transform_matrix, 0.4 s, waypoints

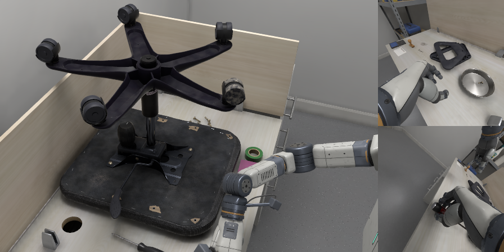R 413 139 45, -4 16 -99, -9 98 16, 15, tips 15 31 124, 22 61 125, 4 62 125, -12 62 121, -28 59 109. L 500 392 163, 48 -22 -85, -42 -91 0, 20, tips 15 -22 124, 15 -72 125, 7 -43 74, -10 -40 66, -21 -39 59. Camera 344 779 1033, 23 -74 -63, -95 -32 3
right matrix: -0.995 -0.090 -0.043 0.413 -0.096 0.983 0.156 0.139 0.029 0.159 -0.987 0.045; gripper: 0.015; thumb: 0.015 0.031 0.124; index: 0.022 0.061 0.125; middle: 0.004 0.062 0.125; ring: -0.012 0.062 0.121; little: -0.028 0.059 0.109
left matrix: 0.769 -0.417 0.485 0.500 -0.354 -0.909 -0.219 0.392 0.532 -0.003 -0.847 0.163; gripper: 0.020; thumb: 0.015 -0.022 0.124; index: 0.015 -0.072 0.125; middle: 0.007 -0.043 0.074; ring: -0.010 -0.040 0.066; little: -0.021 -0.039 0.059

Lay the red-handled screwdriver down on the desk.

right matrix: -0.995 -0.090 -0.042 0.415 -0.096 0.983 0.157 0.140 0.027 0.160 -0.987 0.033; gripper: 0.001; thumb: 0.017 0.055 0.115; index: 0.021 0.048 0.120; middle: 0.005 0.056 0.122; ring: -0.012 0.058 0.119
left matrix: 0.767 -0.426 0.481 0.500 -0.362 -0.905 -0.225 0.391 0.530 -0.002 -0.848 0.163; index: 0.015 -0.071 0.125; middle: 0.007 -0.044 0.074; ring: -0.010 -0.040 0.065
